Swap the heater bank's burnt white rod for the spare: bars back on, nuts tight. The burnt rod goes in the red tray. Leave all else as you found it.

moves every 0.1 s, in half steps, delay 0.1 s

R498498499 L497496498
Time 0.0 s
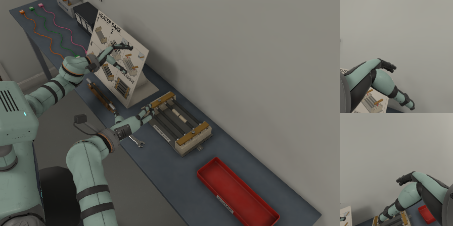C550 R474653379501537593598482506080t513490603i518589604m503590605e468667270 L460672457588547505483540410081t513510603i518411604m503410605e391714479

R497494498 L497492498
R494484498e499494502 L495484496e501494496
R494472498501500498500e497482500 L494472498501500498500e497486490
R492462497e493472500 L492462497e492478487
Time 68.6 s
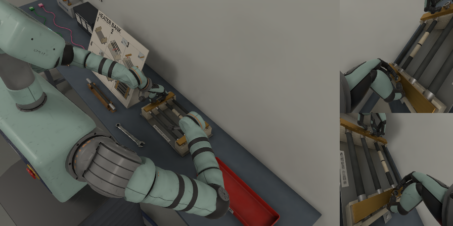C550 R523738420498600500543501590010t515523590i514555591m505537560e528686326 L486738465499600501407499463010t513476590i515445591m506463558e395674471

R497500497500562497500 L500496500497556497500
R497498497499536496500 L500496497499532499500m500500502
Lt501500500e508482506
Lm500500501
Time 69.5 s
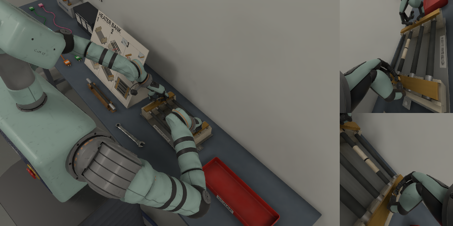C550 R523738420500600500575500566008t515524591i515554592m505536562e517697330 L486738465500600500400500498008t515475590i515446591m506464562e397664475

Ri501495500 Li500505500
R499498499500498500500 L499498499500498500500i500499500
R499498499500494500500t500499500i500501500 L497498497500494500500t500499500
R499498499500488500500t500499499i500497499 L496498498500490500500t500501499i500503499
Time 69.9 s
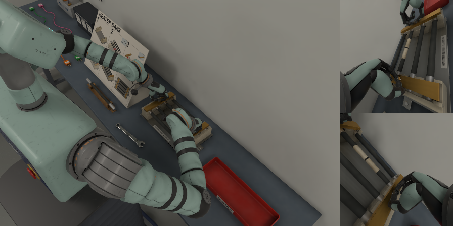C550 R523738420500600500574500567003t515528591i515551592m505536562e517697330 L487738465500600500400499496004t515472591i515448592m506464562e397664475

R499496499500478500500t501503497i501494496m500500498 L497496500500480500500t500498497i501507497m500500498
R499496499500468500500t501507496i502491495m500500497 L499496499500470500500t501494496i502511495m500500497
R499496499500456500500 L497496500501460499500
R499494499500446500500t500507497i501491496m500500497 L496496498501450499500t501493498i502509496m500500497
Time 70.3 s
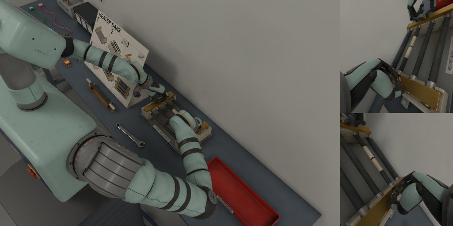C550 R523739420500600500555500584002t515528589i516549590m505536560e523692327 L487738465499600500403499474002t515471589i515450591m506464559e395670473

R500494500500436500500m500500497 L494496497501440499500m500500497
R500494500501426501500i501492497 L494496497501432499500t501493497
R499494501500416503500t501507497m500500497 L494498497501424499500m500500497
R497494503500410503500 L494498497501418501500e537546458
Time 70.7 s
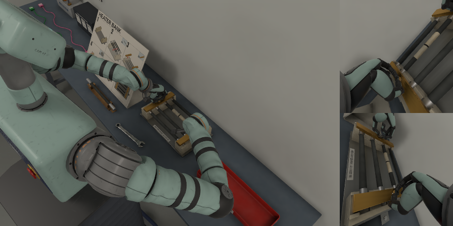C550 R523738421500600499510501599001t515528589i515549591m505536557e530683325 L486738465500600499424500436001t515471589i516450591m506464557e396677469

R496492501501410501500 L494498497501416501500
R494494503501410501500m500500498 L496500496503416500500m500499498
R493494501501412501500 L496500496503420500500
R492496500501418501500 L494498497501426501500e553530437
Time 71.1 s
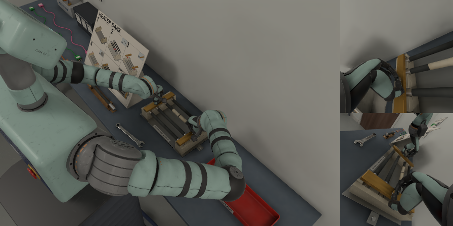C550 R523738421501600500438500578002t515528590i516548591m505536554e536672335 L486738465500600499484500401002t514471589i516451591m506463554e408690454

R493496501499426501500 L494498497501432501500
R493496501499436501500m500501499 L496498496501440501500
R493496501500446500500 L496498498501452501500
R494496500499458499500 L496498498503462500500
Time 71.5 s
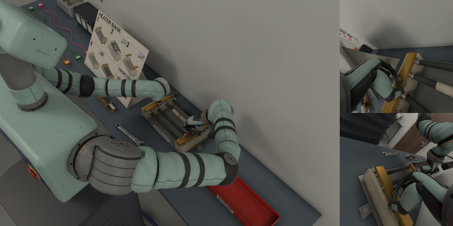C550 R523738421499600501408499539002t515528590i516548591m505537553e533673346 L486738464500600499530499404002t514472589i516452591m506463553e417694442

R494498500499476499500 L496498498501478499500
R494496500499490499500 L497498500500492500500
hold
hold
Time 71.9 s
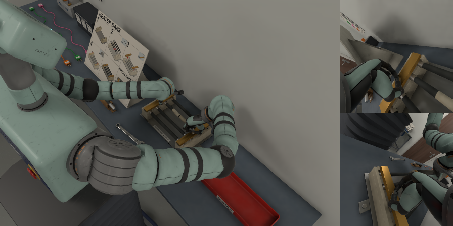C550 R522738421500600501404500528002t515527590i516548591m505537553e533673349 L486738464500600500539500408002t514472589i516452591m506463553e420694439

Ri501494497m500501500 L496498498t502493497i500506497
R494498500499504499500t500503499i500497499 L496500498500502500500t501497499i500503499
R494498500499508499500t500499500i500501500m500499500 L496500498500506500500t500501500i501500500
R496496498500516500500t500499500m500499500 L494498500500514500500i501499500e489494521
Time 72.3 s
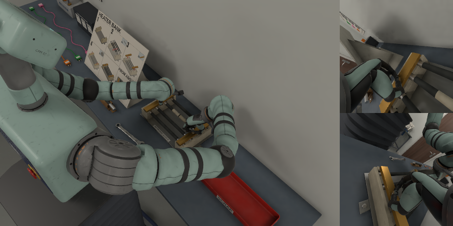C550 R522738421500600500405500531004t515526590i516548591m505538553e533673349 L486738464500600500538500407003t515472589i516451591m506463553e420694440

R496496498500534500500t500499500i500502500 L494500500499532499500t499502500i500498500
R496496501500554500500t500498500i500502500 L496498498499550499500t500502500i500498500
R496494501500576500500t500496500i500504500 L496496498500570500500t499504501i499497500
R497494500499594499500t500496499 L496496501500586500500t500503500i500497500e443464580
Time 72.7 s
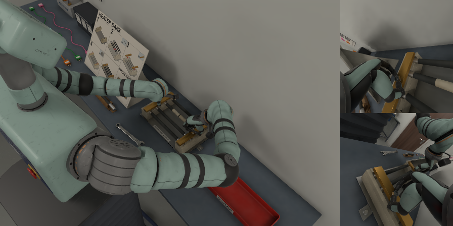C550 R522738421500600500425500566008t514524590i516551591m505537553e535673339 L486739464500600501501501400007t514475589i516448591m506463553e411692450

R499494499500602500500 L497494503497592500500t500501500
R500494497501602501500t500499500i499503500m500500501e496514449 L498494504497594500500
R502496496501604499500t500502501m500500505e472554455 L501492504497598500500
R504496496501610499500 L501492504497602500500i499499500m500501503
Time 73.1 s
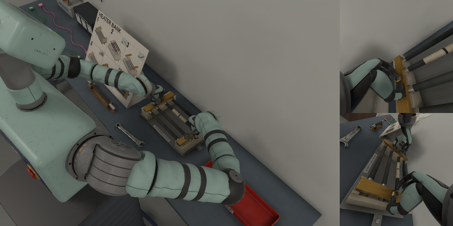C550 R523738421500600498493502600012t514521590i516554591m505537554e535676328 L486738465499600501435500424009t514476589i516446591m506463553e399680466

R503496497503608497500i499501500m500500505 L501494501497598500500m500500505
R499498496503602497500m500500505 L501494501497592500500t500500501m500501506e488434541
R497500497503586497500m500500504 L500496500497576497500i499499500m500500505
R499500499502566496500m500500503 L500496500497558497500m499500504
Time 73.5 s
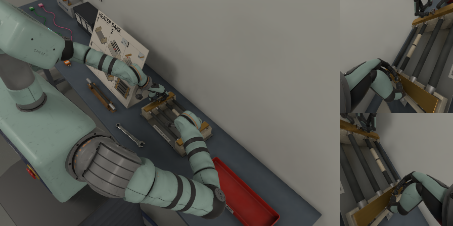C550 R523738420498600500562501578010t514523591i515555591m505537561e523692328 L486738465499600501402499482009t514476590i515445591m506464559e396668474

R497498497499540496500 L501494499499534499500
L501494499499514499500
Lm500500501
R499496499
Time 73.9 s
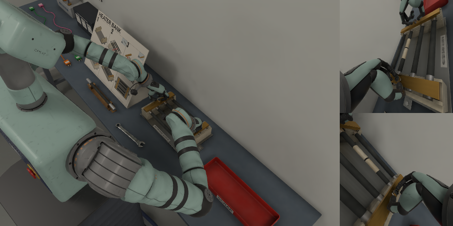C550 R523738420500600500575500566010t514523591i515555591m505537562e518696330 L487738465500600500400500498010t514476590i515444591m505463562e397664476

Rt500501500i500499500 Lt501499500i500501500
Rt500505500i500495500 Lt500495500i500504500
R499498499 L497498497500498500500
R499500499i500495500 Lt500496500i500505500
R499500499500498500500i500497500 Li500500501
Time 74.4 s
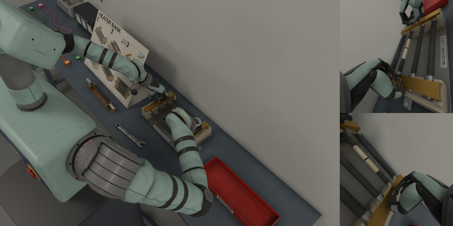C550 R523738420500600500575500566005t514527591i515552592m505537562e518696330 L487738465500600500400500498005t514472590i515447592m505464562e397664475

R499498499500494500500t500501500i500501500 L497498497500496500500i500499500
R499496499500490500500t500497499i500499499 L497498497500490500500t500503499i500501499
R499496499500480500500t501501498i501495498m500500499 L499498499500480500500t501500498i501506497m500500499
R499496499501468501500t501505497i502491496m500500497 L499498501500472500500t501496497i502509496m500500497
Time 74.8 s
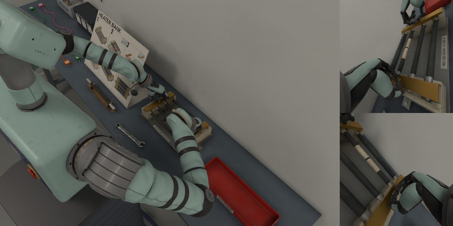C550 R523738420500600499572500569004t514527591i515552592m505537562e519695330 L486738465500600500400500494004t514472590i515446592m505463562e396665475

R500496500501456501500t501507497i502491496 L497496500500462500500t501496498i501507497
R499496499500446500500t501507497i502491495m500500497 L496496498501450499500t500495498i501507497m500500497
R499494499500436500500t501508497i501491496m500500497 L496496498501440499500m500500497
R499494501501426501500 L494496500501432499500t500494498i501507497e514538474
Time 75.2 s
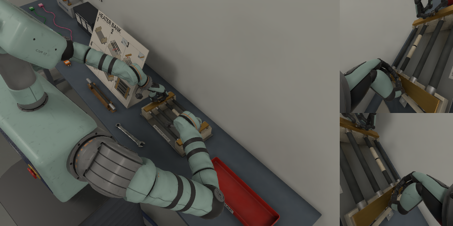C550 R523738420500600499540501591002t515528589i516549591m505537559e528686326 L487738465500600499408500460002t515472589i515450591m505463559e395674471

R499494501501418501500m500500497 L494496497503424500500m500500497
R497494503501412501500 L494496497501420501500t501493497i502509496
R494494503501410501500 L494498497500416500500m500500498
R494494503501408501500m500500498 L494498497503414500500t501493497m500500498
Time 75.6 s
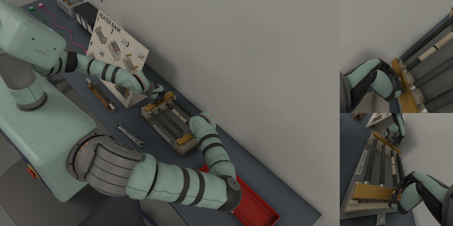C550 R523738421501600499478501597002t515528590i515548591m505537555e537672330 L486738465500600499446499416002t515471589i516450591m505463555e402684462

R493494501500412503500 L496498496503418500500e555540438
R493496501500418503500 L496498496503424500500m500499498
R493496501500426500500m500501499 L496498496501434501500
R494496500500434500500 L497498497501440501500
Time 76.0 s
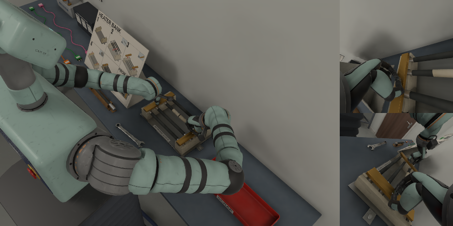C550 R523738421500600500423500564002t515528590i515548591m506537554e535672340 L486738464501600499504499400002t515471589i516451591m505463553e413692449

R494498500499444501500 L496498498501450501500
R494498500500456500500 L496498498501460501500
R494496500499472499500 L497498500501476501500t502494498i500506498e523494484
Lt501496498i499503499
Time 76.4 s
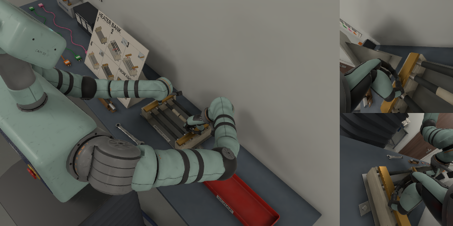C550 R523738421500600501405499531002t515528590i515548591m505538553e533672349 L486738464500600499538500407002t514471590i516451591m505462553e420693441

R494498500 L497498500501498499500t501497499
Lt501496499
Rt500508496i501494496m500500499 Lt501495498
Rt500504499i500497499 Lt500498499i500502499
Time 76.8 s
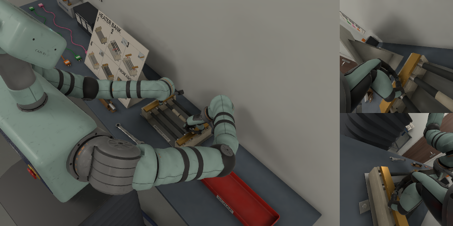C550 R522738421500600500404500529003t515527590i515548591m505538553e533672349 L486738464500600500539500408003t514472590i515451591m505462553e420693441

R494498500500502500500t501500500i500501500m500500501 L494500500500502500500t500501500i500501500
R494498500500506500500t500499500m500500501 L494500500500506500500i500499500
R497496500500510500500t500499500i500502500 L496500498500510500500t500502500i500498500
R497496500500528500500t500498500i500502500 L496498498500524500500t500502500i500497500
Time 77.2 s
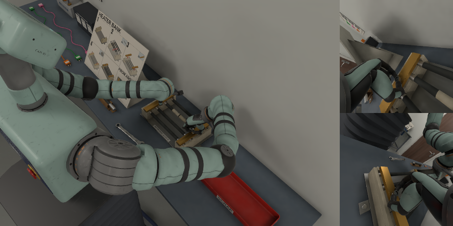C550 R522738421500600500405500531005t515526590i515549591m505538553e533672348 L486738464500600500536500407005t514473590i515450591m505462553e419693442

R494496500500548500500t500496501i500504500 L494496500500542500500t500504500i500496500
R496494498500570497500t500495501 L497496500499564499500t500502500i499496500
R497494500500588497500t500496499 L497496500497582500500m500501503e445466578
R500494500500600500500t500499499i499503500m500500501 L497494503499592501500m500501504
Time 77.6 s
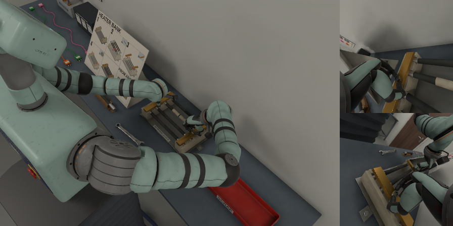C550 R522738421501600499427501569011t515521591i515553591m505538554e537671337 L486739464500600500498500400010t514477590i515446591m505462553e409690454

R503494500501602501500t500502499m500499504e501508448 L498494504497594500500t500500501m500500505
R501494499503604500500t500503500m500500505e471560448 L501492504497598500500m500500505
R503496497501610499500m500500505 L501492504499602499500m500500505
R504498496503612497500m500500505 L500492503497600497500
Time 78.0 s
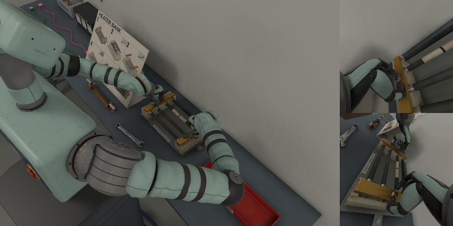C550 R523737421499600498497502600011t515522590i514555592m505537557e532680326 L486738465499600501431500428010t514477590i515445591m505463559e398678468

R502498496502606496500 L501492501496596498500m500500503e484430542
R499498496502590496500 L501494501497580500500e503434533
R497498497502570496500m500500501 L500496500499562499500
R497500497500544497500m500500501 L501496499497540497500
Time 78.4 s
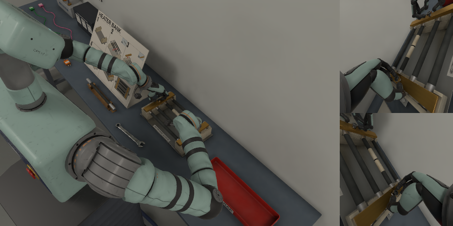C550 R523738420499600500565501576010t515523590i514555592m505537561e520695329 L486738465499600501401499486010t514477591i514445591m505464562e396665475

R500498497497520497500
hold
hold
R497498497501500499500
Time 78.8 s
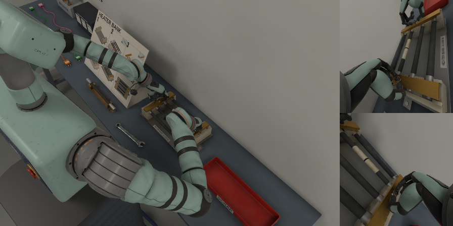C550 R523738420500600500575501566010t515523590i514555592m505537562e518697330 L486738465500600500400500498010t514477591i514445591m505463562e397663476

R499498499
hold
Rt500505500i501495500 Lt500495500i500504501
R499498499500498500500 L499498499
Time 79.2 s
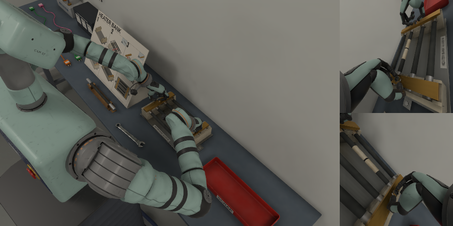C550 R523738420500600500575500566010t515523590i514555592m505537562e517697330 L487738465500600500400500498010t514477591i514445591m505463562e397663476

Ri501495500 Li500505500
R499498499i500495500 L499500496i500500499
R499498499500496500500t500498500i500499500 L497500497500496500500
R499498499500490500500t500500499i500497498m500500499 L497498500500492500500t500503499i500502499
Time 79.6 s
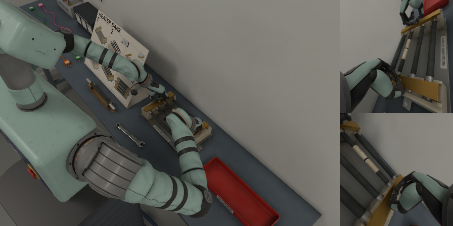C550 R523738420500600500574500567004t515527590i515550592m506537562e518696330 L487738465500600500400500496004t514472591i515447592m505463562e397664475

R499498499500482500500t500504497i501494496m500500497 L499496499500484500500t501499498i501507498m500500499
R499496499500472500500t501507496i502492495 L499496499501474501500t501497497i502509497m500500497
R499496499500460500500m500500497 L497496500501462501500t501495498
R499494499500448500500t501507497i502491496m500500497 L496496498501452499500t500495498i501508496m500500497
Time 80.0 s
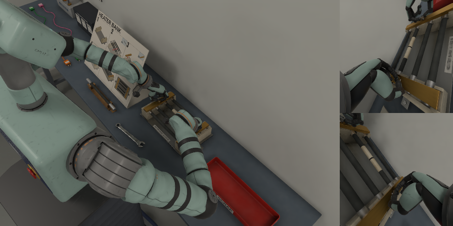C550 R523738420500600500558500582002t515528589i516549590m506537559e523692327 L487738465499600500403499477003t515472589i516450591m505463560e396668474

R499494499500438500500i501492497 L494496500501442499500t501494498m500500497
R499494501501428501500m500500497 L493496498501434499500
R499494501500418503500 L494496497501426499500t501493497i502509496m500500497e522542468
R496494501500412503500i501492496m500500498 L494498497500420500500
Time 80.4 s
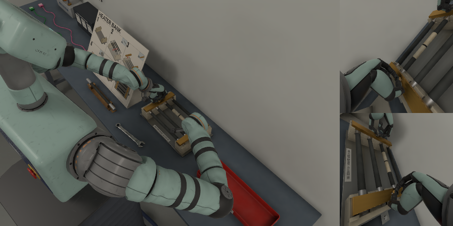C550 R523738421500600499507501600002t515528589i516548591m506537556e533680326 L486738465500600499426499433002t515471589i515450591m505463557e397678468

R496494501501410501500m500500498e530446532 L494498497503416500500m500500497
R494494503501408501500 L496498496503414500500
R493494501501412501500 L496498496501418501500t500493497m500500498
R493496501501416501500m500501498 L496498496501424501500m500499498e552534438
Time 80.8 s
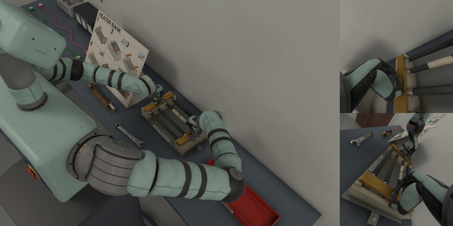C550 R523738421501600500442500582002t515528589i516548591m506537554e536672334 L486738465500600499480499402002t515471589i516451591m505463554e407688456

R493498501499424501500 L496498496503430500500
R494498500499434501500 L496498496503438500500
R494496500500444500500 L496498498501448501500
R494496500499454499500 L496498498501458501500
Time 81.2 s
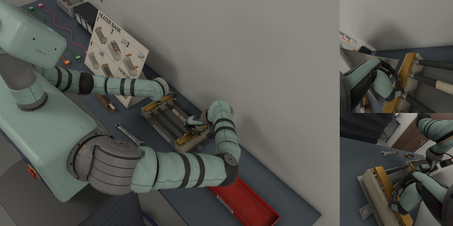C550 R522738421499600501409499542003t515527589i516548591m506538552e534673345 L486738464500600499527499404002t514472590i516451591m505462553e417693444

R494498500499468499500 L496498498500472500500
Lt501493497i500506497e511494498
R496496498 Lt502494498i500505498
L497498500501500499500t501497499i499503499
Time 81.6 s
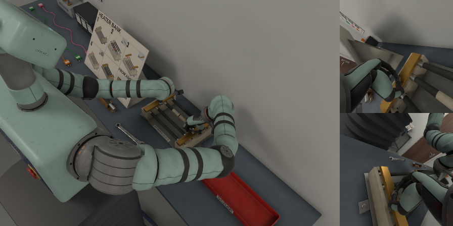C550 R522738421500600500404499529003t515527589i516547591m506538552e532673349 L486738464500600499539499408002t514472590i516452591m505462553e420693441

Lt501496499i500503499
Lt501495498i501505498
Rt501504498i501496498 Lt500497499i500503499
Rt501500500i500499500 Lt500499500i500501500
R497498500500504500500t500499500i500501500 L496500498500504500500t500501500i500499500
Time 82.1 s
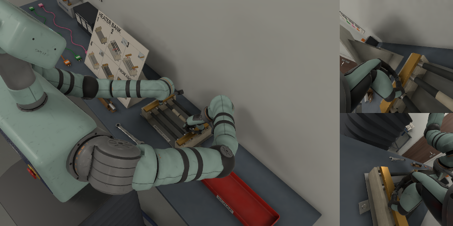C550 R522738421500600500404500529003t515527589i516548591m506538552e533673349 L486738464500600500539500408003t515472590i515451591m505462553e420692442

R497498500500510500500t500498500i500502500 L496500498500510500500t500502500i500498500
R496496498499524499500t500498500i500502500 L496498498500522500500t500503500i500498500
R496494498499542499500t500497500i500503500 L496496498500538500500t500503501i500497500
R497494500500564500500t499496500i499503500 L496496498500558500500t500503500i499496500
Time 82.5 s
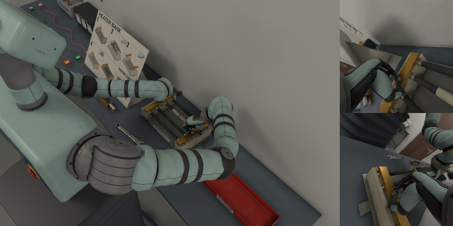C550 R522738421500600499409500542007t515524590i516550591m506538552e534673344 L486738464500600500527500404007t515475590i515449592m505462553e416692446

R497494500501586499500 L496496501500578500500t500501500e447468576
R500494500501598499500t499499500i499503500m500499503 L497494503497590500500m500501504
R503494500501602499500t500502500i499503500m500499506e508496449 L498494504497594500500i500499500m500500505
R501496499501604501500m500499507e485534454 L500494503497596500500m500500505
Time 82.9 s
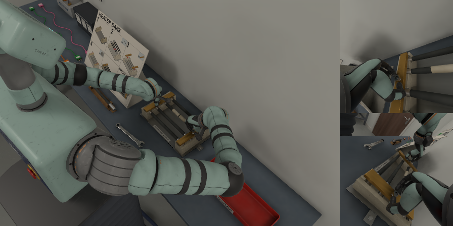C550 R523738421501600498455502589011t514521590i515553591m506537554e537672331 L486738464499600501467500406010t515476590i514445592m505463554e403684462

R500496497503606500500t501502501m500499506 L500492503497600500500m500500505
R504496496503608497500m500500504 L501492504497600500500m500500504
R502496496502604496500m500500503 L501494501496594498500m500501504e479436542
R499498496500596497500 L501496501496584498500
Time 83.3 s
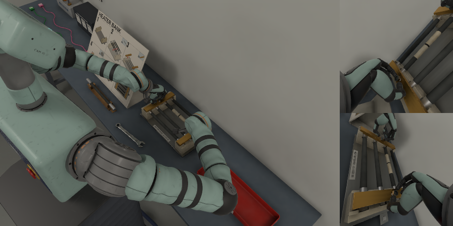C550 R523737420499600499524501597009t515524590i514555591m506536561e531682326 L486738465499600501416499446010t515476590i515445592m505463560e397675470

R497500497500576497500 L501496501497568497500
R497500497500552497500 L501494499497546497500
R497500497500526497500 L501494499499522499500
R499498499
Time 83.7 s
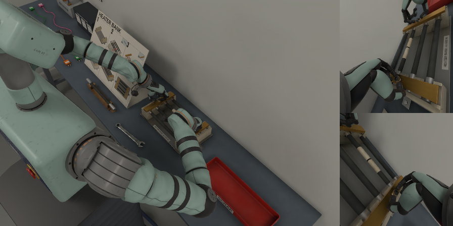C550 R523737420499600501574501567009t515524591i514555591m506536562e519695330 L487738465500600500400500497009t515476590i515445592m505464562e397663476

hold
R499498499499500499500
hold
R499496499
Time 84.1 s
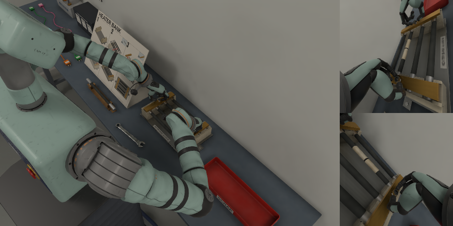C550 R523738420500600500575500566009t515524591i514555591m506536562e518696330 L487738465500600500400500498009t515476590i515445592m505464562e397663476

Rt500504500i501496500 Lt500497500i500504500
R499498499t500505500i501495500 L499498499t500496500i501505500
R499500499
R499500499i500495500 L497500497t500497501i500500499
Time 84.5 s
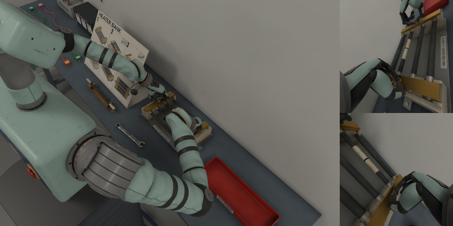C550 R523738420500600500575500566004t515527591i515551592m506536562e518696330 L487738465500600500400500498005t515473590i515448592m505464562e397663476

R499500499500496500500t500498499i500499499 L497500497500498500500i500499500
R499498499500492500500t500501498i500497498m500500499 L497498500500492500500t500498500
R499498499500486500500t500505497i501494497m500500497 L497498500500486500500t500502499i500501500
R499496499500474500500t500506497i501493497 L499498499500478500500t500499498i500505498m500500499
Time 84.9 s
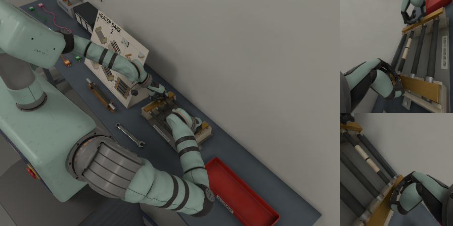C550 R523738420500600500571500571003t515528590i515550591m506536561e520694330 L486738465500600500400500492004t515472591i515447592m505464562e397665475

R499496499500462500500t501507498i502492497m500500497 L499496499501466499500t501496497i501508496m500500497
R500496497500452500500m500500497 L497496500501454499500t501493497i502508496
R501494499501442501500i501492497 L496496498500446500500m500500497
R500494500501430501500t501507497m500500497 L496496496500438500500t501493497i501507497m500500497e511536479
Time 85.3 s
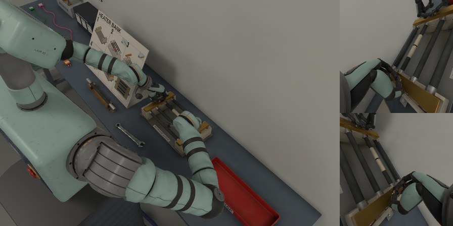C550 R523738420500600499546500589002t515528590i517549591m506536558e525690327 L487738465500600499406500465002t515472589i516450591m505464559e395670473

R500494500501422501500 L496496496503430500500
R499494501500414503500 L497496494503422500500m500500497
R497494503500410503500m500500498 L497498494503416500500i501507497
R496494501501410501500 L497498494503416500500e549546447
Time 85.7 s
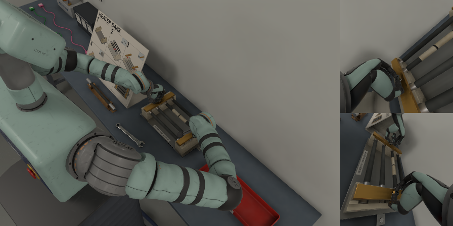C550 R523738421500600499486501599002t514528590i515548591m506536555e535676327 L486738465500600499440499420001t514471589i515450590m505464556e399679467

R496496501501410501500 L497498494500416500500t501493497m500500498
R494496503501414501500m500501498 L500496494501422501500
R493496501500420503500 L500496494501428501500
R494496500499430501500 L500496497501436501500e550518445
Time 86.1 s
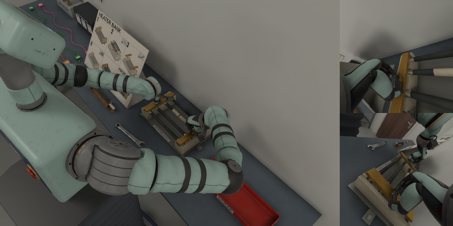C550 R522738421500600500423500564002t514527590i515548591m506537553e536672339 L485738464501600499504499400000t513470589i515452590m505464554e411691451

R494496500500440500500 L500498497501446501500t503493497i501506498m500499499
R496496501500450500500 L501496499503456500500
R496496501499464501500 L500496500501468501500
R496496501497482500500 L500496500501482501500
